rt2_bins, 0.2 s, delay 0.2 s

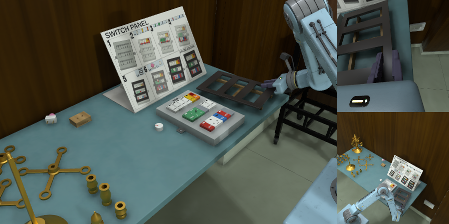R 520 -309 860, 90 12 -42, 13 -99 -1, 20. Camera 52 750 1475, 57 -60 -57, -73 -69 0

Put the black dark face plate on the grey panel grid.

0 120 156 141 128 135 128 222
